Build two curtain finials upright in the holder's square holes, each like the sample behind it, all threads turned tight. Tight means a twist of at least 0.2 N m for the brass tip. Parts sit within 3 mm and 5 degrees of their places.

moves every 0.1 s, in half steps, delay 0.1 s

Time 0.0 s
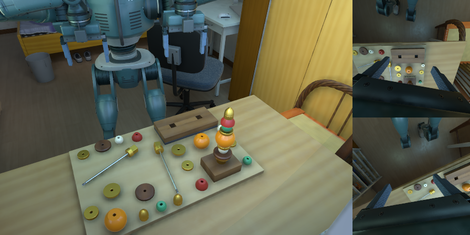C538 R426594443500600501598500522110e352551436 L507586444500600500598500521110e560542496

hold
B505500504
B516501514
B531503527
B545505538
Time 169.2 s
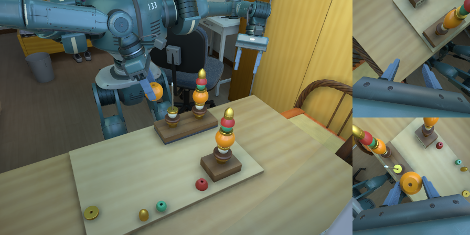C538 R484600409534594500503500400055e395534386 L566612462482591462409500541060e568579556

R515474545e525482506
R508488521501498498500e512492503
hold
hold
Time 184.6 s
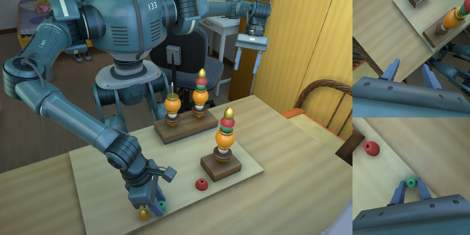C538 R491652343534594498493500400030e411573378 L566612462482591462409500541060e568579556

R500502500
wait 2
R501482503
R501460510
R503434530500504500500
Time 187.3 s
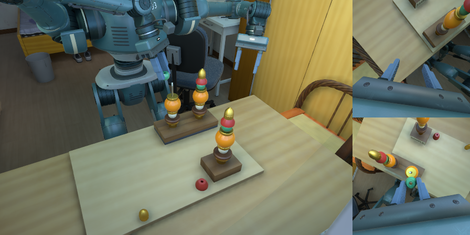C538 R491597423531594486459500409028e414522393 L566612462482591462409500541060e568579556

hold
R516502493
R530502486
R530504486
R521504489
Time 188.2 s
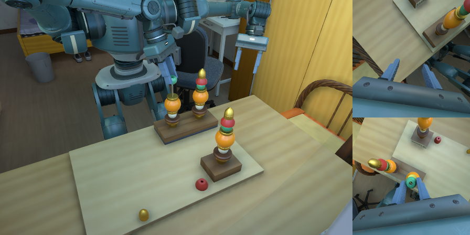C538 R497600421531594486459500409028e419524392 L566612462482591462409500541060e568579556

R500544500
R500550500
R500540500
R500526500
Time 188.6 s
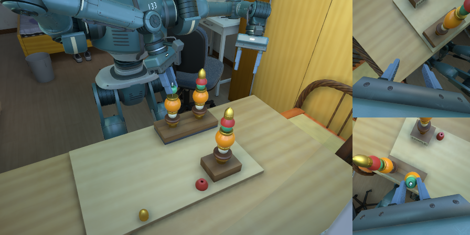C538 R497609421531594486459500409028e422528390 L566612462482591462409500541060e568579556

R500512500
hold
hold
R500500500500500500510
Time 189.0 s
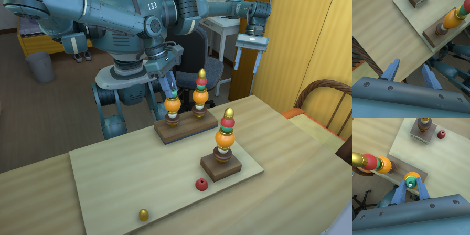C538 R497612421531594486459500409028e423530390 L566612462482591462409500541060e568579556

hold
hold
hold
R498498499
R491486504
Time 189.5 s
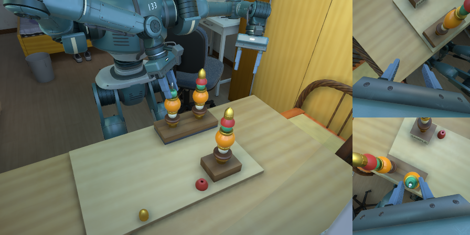C538 R497612421531594486459500409038e423530390 L566612462482591462409500541060e568579556

R480472509e479478508
R471466512
R467470508
R469482485500498500500
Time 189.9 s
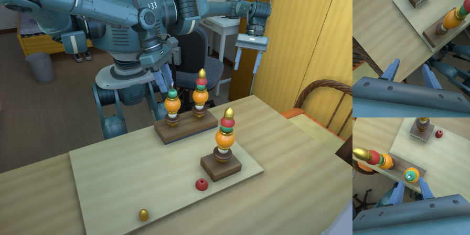C538 R492606422531594486459500409038e419526391 L566612462482591462409500541060e568579556

R472496454500494500514
R472508421502490501500
R474514399502488501500
R485518384499488502500e436544481
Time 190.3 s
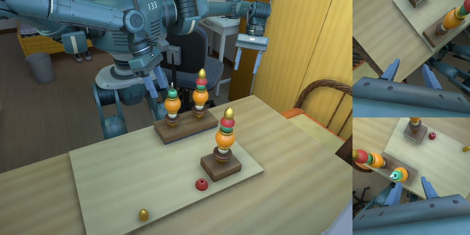C538 R486605410532594488464500407053e406529388 L566612462482591462409500541060e568579556

R505522383497486501500e465540485
R537532396500486500500e509540482
R564542413500486500500e550540480
R586550431498486499500
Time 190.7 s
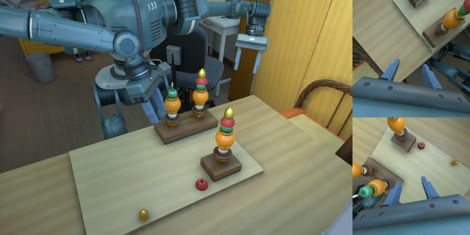C538 R490611387533594492473501404052e399539384 L565612462482591462409500541060e568579556

R596558445498486499500
R593566450500486500500
R588572446498486499500
R572574441498486499500
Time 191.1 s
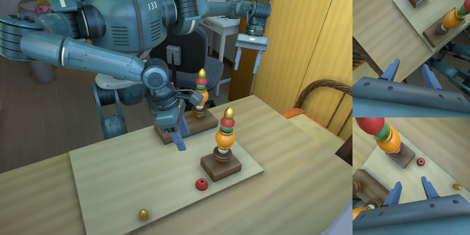C538 R509625374533594495484501401052e416550380 L566612462482591462409500541060e568579556

R556570441498486499500
R535554451499490497500
R521536466499494497500
R511518483
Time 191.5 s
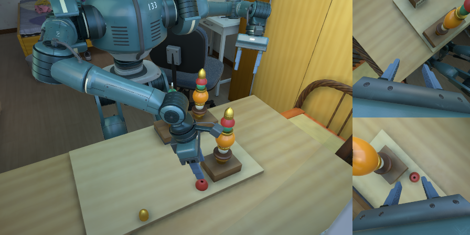C538 R518638363534594498492500400052e429564381 L566612462482591462409500541060e568579556

hold
hold
hold
hold
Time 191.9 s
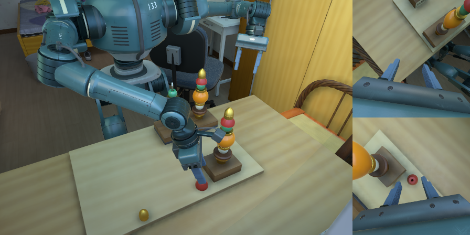C538 R519640361534594497493500400052e431567382 L566612462482591462409500541060e568579556

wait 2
R500512500
R500526500
R500544500
R500550500
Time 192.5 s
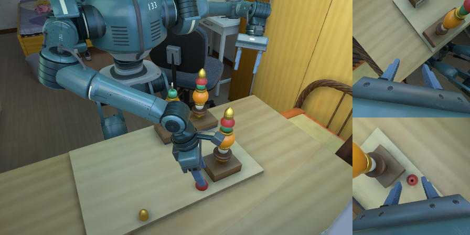C538 R519643361534594497492500400052e431568382 L566612462482591462409500541060e568579556

R499546502
R500532500500500500474
R500518500
R500508500
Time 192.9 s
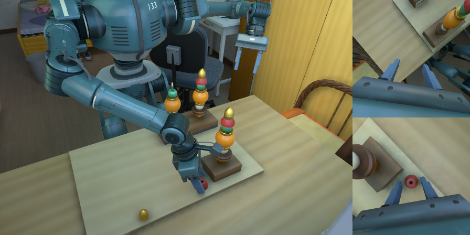C538 R519652361534594498493500400045e433573383 L566612462482591462409500541060e568579556

hold
hold
hold
hold
R500484500
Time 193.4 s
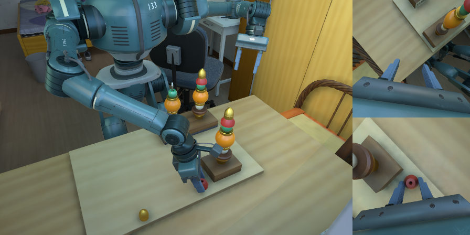C538 R519652361534594497493500400037e433574383 L566612462482591462409500541060e568579556

R500464504
R491438518
R482422536e471436489
R466414547
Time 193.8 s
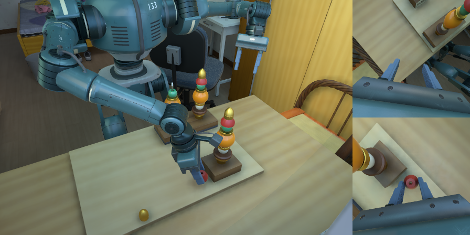C538 R518643364534594497492500400037e431569382 L566612462482591462409500541060e568579556

R452416555
R441420560
R439424563
R439428568
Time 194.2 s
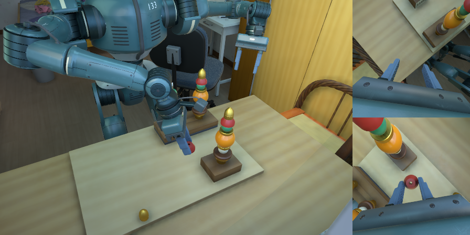C538 R507625376535594497492500400037e418554380 L566612462482591462409500541060e568579556

R441430572e445444513
R447434578
R453438586
R462444594
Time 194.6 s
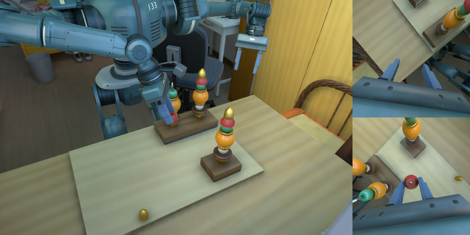C538 R496610392535594497492500400037e405542382 L566612462482591462409500541060e568579556

R471450600
R481458599e508452521
R489466592
R498476572
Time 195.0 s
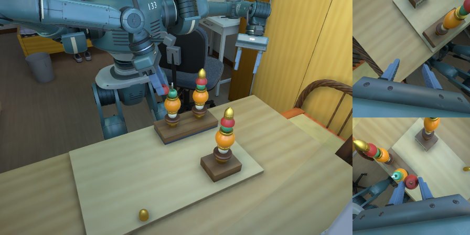C538 R490600412534594497492500400037e403533386 L566612462482591462409500541060e568579556

R501486548
R501494524
R500498507
hold
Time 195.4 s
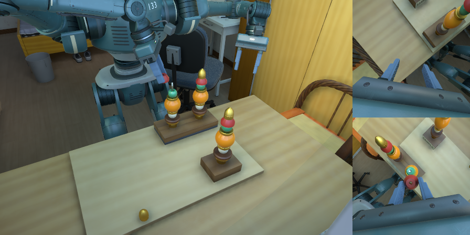C538 R490597421534594498492500400037e406527389 L566612462482591462409500541060e568579556

hold
hold
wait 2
R519502500
R536504499
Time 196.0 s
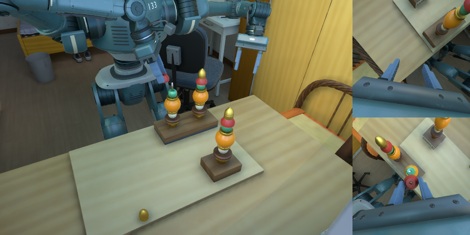C538 R490597421534594498492500400037e406528389 L566612462482591462409500541060e568579556

R537504497
R525504497
R513508499
R503514499
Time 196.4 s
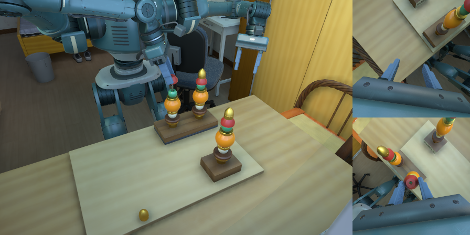C538 R497598420534594498492500400037e413528389 L566612462482591462409500541060e568579556

R500524500
R500534500
R500532500
R500526500
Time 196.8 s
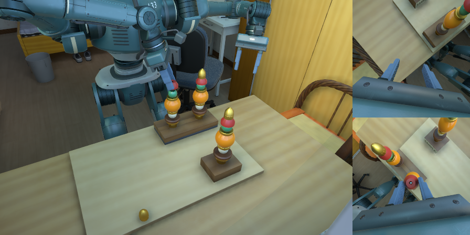C538 R497604420534594498493500400037e415530388 L566612462482591462409500541060e568579556

R500514500
hold
hold
R500500500500500500511
hold
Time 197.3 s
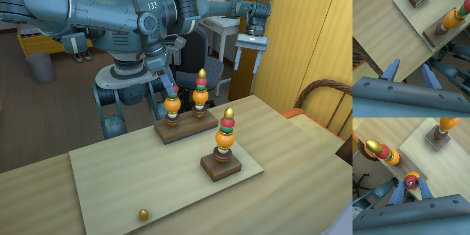C538 R497606421534594498493501400037e416531387 L566612462482591462409500541060e568579556

hold
hold
R498490499e496490507
R497474501
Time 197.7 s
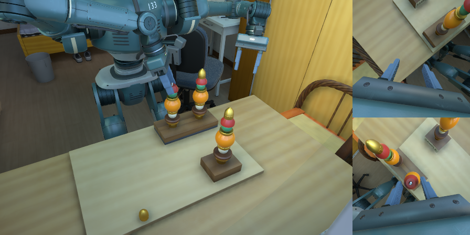C538 R497606421534594498493501400048e416531387 L566612462482591462409500541060e568579556

R494458501
R490452501
R485464490501498503500
R485484472501494503500
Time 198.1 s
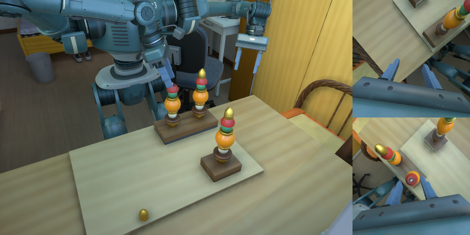C538 R496599421534594498492500400048e412528389 L566612462482591462409500541060e568579556

R481504443501488506492
R475518419499482509500
R471526399500478512500
R469530391499476513500
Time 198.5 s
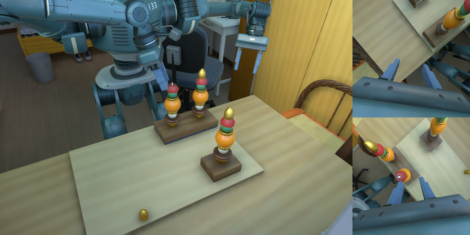C538 R491598410531595501501500400039e405533386 L566612462482591462409500541060e568579556

R470532387499476513500e478538486
R472534386497474512500e490532489
R475538385495474511500e500534488
R478542387495474511500e512534489
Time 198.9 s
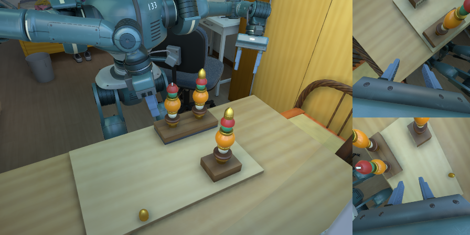C538 R485605386521598505519501402040e399542383 L566612462482591461409500541060e568579556

R487552393495474511500e529534488
R499566400494474513500
R502580407494476513500
R501586411494476510500
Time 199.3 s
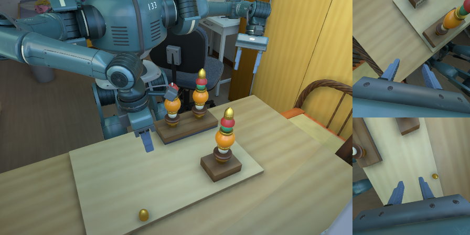C538 R482617363511599505537501407040e404550380 L566612462482591461409500541060e568579556

R496582415492476509500
R492576415492476509500
R491560428493480507500
R492542448494484506500
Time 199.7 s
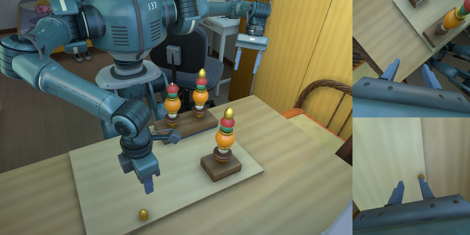C538 R481634344503600503552501415040e416561379 L566612462482591462409500541060e568579556

R496524469495490504500
R500510486
hold
R502498501498500499500
